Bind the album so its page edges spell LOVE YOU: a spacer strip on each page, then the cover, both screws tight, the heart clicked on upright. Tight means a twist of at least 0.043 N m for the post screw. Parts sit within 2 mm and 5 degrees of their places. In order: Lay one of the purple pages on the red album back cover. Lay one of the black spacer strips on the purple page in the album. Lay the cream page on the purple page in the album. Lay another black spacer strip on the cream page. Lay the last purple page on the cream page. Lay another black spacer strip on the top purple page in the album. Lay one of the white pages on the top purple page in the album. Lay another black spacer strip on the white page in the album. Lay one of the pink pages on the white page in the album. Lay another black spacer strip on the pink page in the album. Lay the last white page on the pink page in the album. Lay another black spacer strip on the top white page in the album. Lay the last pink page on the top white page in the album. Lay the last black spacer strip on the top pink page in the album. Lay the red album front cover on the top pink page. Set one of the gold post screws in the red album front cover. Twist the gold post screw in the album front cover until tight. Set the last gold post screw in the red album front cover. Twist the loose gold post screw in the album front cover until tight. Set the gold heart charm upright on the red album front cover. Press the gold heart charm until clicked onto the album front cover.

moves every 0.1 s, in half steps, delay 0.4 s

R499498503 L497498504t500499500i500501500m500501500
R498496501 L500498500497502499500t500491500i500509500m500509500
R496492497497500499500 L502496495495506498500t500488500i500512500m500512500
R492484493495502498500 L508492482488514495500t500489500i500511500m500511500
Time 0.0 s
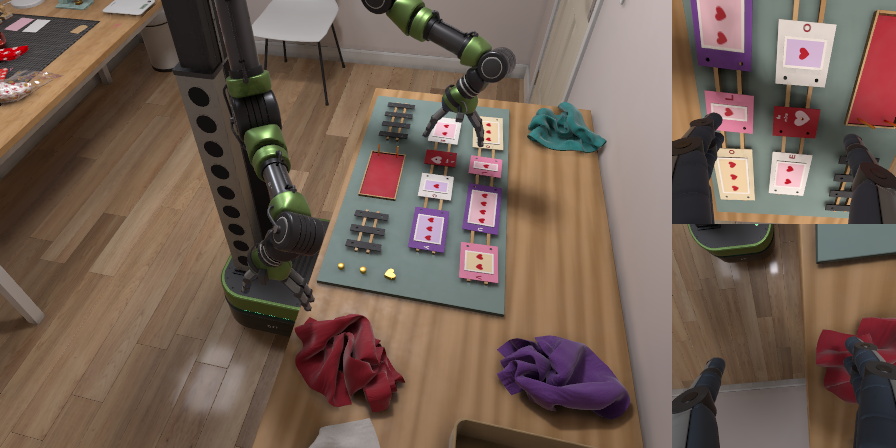C548 R458728405500600500597500474126t500425646i512574647m488574647e448664482 L573716524500600500403500526126t500575645i512426647m488426647e525634571

R488474486491504496500 L514488467482524492500t500496501i500503501m500503501
R486468483489506497500 L520484457475532488500t500479502i500516502m500516502
R484464479486506496500 L522480452472538486500t500496500i500503500m500503500
R481462478486506496500 L520478448472540486500t500480500i500516501m500516501
R480460479485506497500 L518476449474542485500t500506498i500496498m500496498
R481458481486506496500 L515474448474544485500t500508498i500495498m500495498
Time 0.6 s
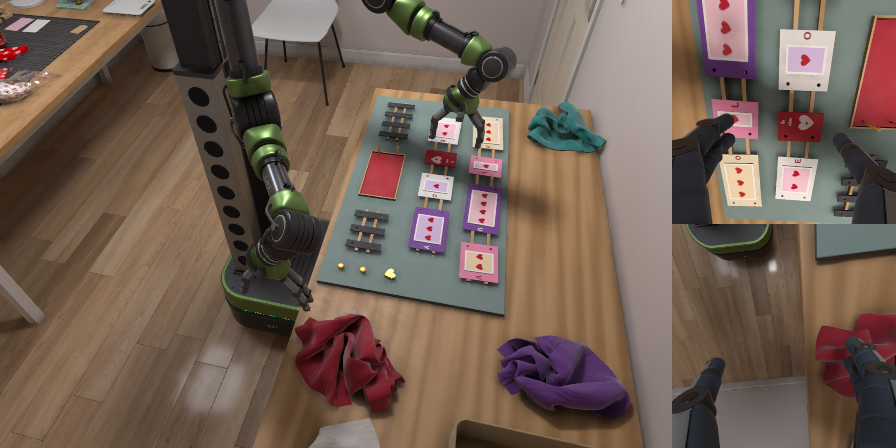C548 R457726403501600498596499473126t500425646i512574647m488574647e448664482 L574716521502600495405503532107t500563646i512438647m488438647e525633570

R481458481486506496500 L515472448475544484500
R480458484486506496500 L513470452475544484500i500496499m500496499
R478458485485506497500 L511470453478544485500
R478458485485506497500 L508470457478546485500
R479458486485506497500 L507468458480546484500
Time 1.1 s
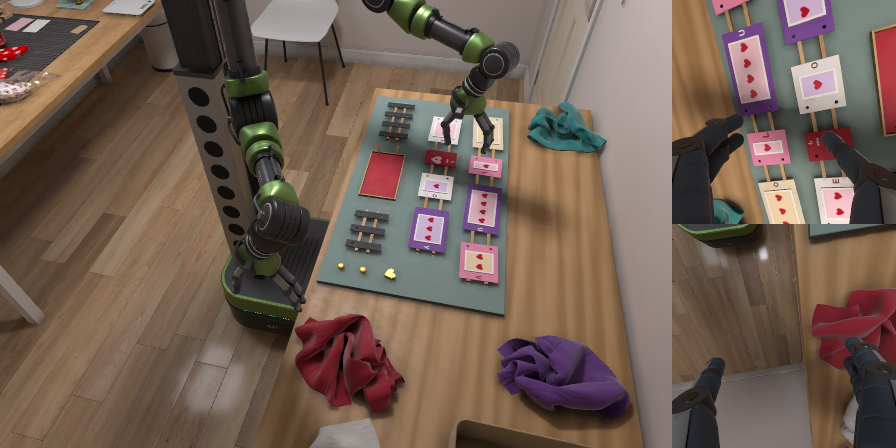C548 R454719398503599489595494470126t500425646i512574647m488574647e447664483 L579712510507597476418520554091t500554646i512446647m488446647e525632568

R479458486487506498500 L505468459481546485500
R477458487487506498500 L503468460482546484500
R477458487487506498500 L502468462482546484500
R478456489485506497500 L499468464484548484500
R476456490485506497500 L498468467486548483500
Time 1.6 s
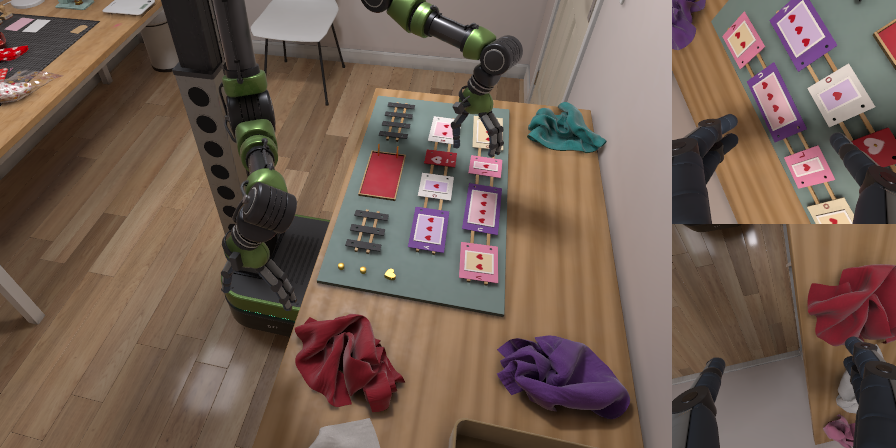C548 R450711394505598479593488467126t500425646i512574647m488574647e445665484 L581706499506591458442537572101t500560645i512442646m488442646e525631566

R477456492486506499500 L497468470487548484500
R476456493487504498500 L496468472489548483500
R477456495487504498500 L497468474489548483500
R477458495487506498500 L496470475490548482500
R477456495486506499500 L495470478493548483500
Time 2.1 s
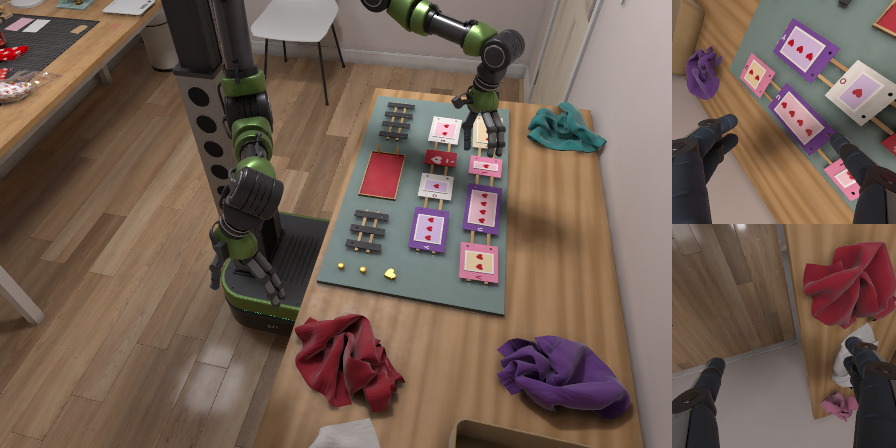C548 R446702391506595469592483464126t500425646i512574647m488574647e444665485 L582700491500585447472551582101t500560645i512442646m488442646e524630564

R476456497486506499500 L494472481495548482500
R476456497486506499500 L495472482495548482500
R475456500487506498500 L494472485497550481500
R475456500487506498500 L495472487497550481500
R476456502487506498500 L496472489498550480500
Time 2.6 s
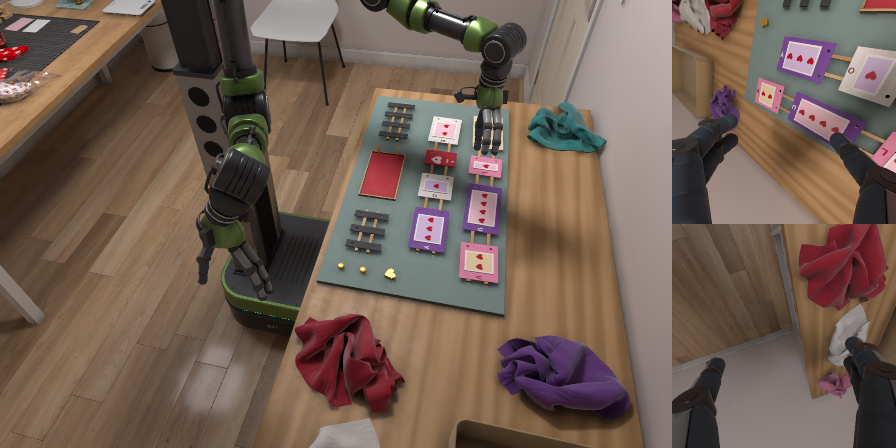C548 R442694389506592461590478462126t500425646i512574647m488574647e443665486 L581694485491581443506558581101t500560645i512442646m488442646e523629563

R476456502486506499500 L497474490499548482500
R476456502487506500500 L498474492501548481500
R474456503487504500500 L497474495503548480500
R475456504488504500500 L499474498505548479500
R476456506487504498500 L502474499505548479500
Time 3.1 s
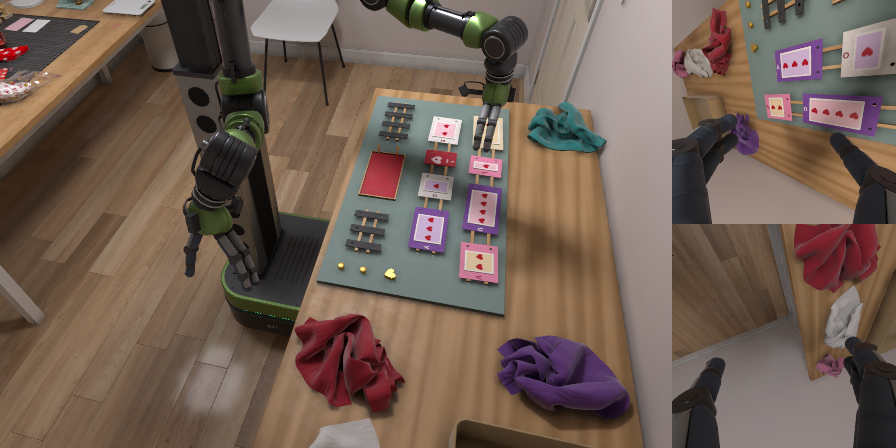C548 R437685388505588452588474461126t500425646i512574647m488574647e442666487 L580689481481582446540557572101t500560645i512442646m488442646e523627561

R476456506487506498500 L503474501505546479500
R475456509486506499500 L504476500506546478500
R475456509487506500500 L505476502509546479500
R475456509487506500500 L507474501509546479500
R475456509487506500500 L509474504511546478500
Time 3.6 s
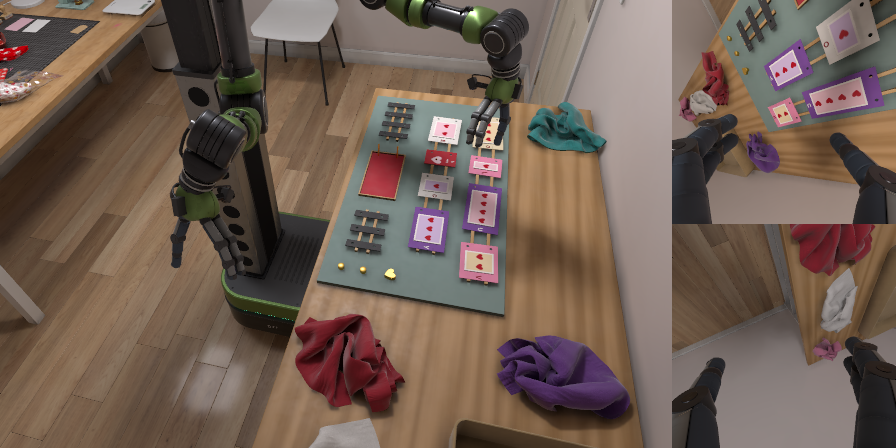C548 R433677388504583445587470461126t500425646i512574647m488574647e441666488 L580685480476586455569548555101t500560645i512442646m488442646e522626559

R476456511487506500500 L512474505511546478500
R477456512487506500500 L513474507513544477500
R477456512487506500500 L515472506513544474500
R476456515488504500500 L517470507514544476500
R476458515488504500500 L519470506516544475500
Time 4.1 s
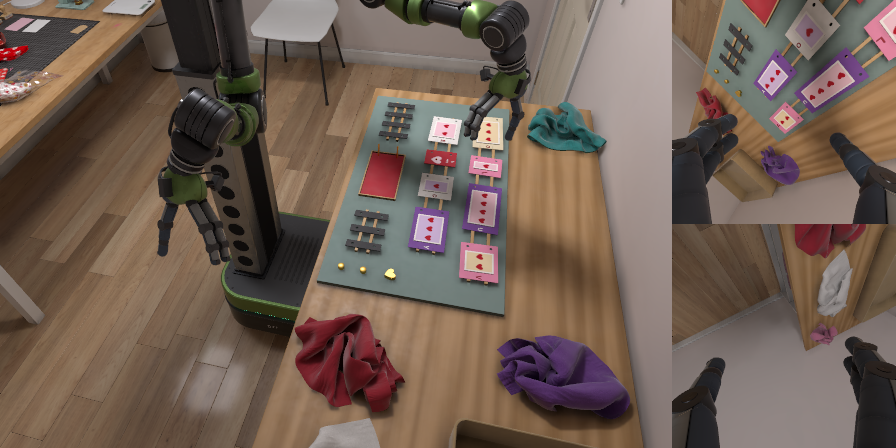C548 R428668389502578437585466460126t500425646i512574647m488574647e440666489 L582680479476592468589534531101t500560645i512442646m488442646e522624557

R476458515488504500500 L522468506516542475500
R477458517487506500500 L522466506518542474500
R479460516487506500500 L523466508516538475500
R481464515488506500500 L520470507515534478500
R486472512 L515476508511526483500
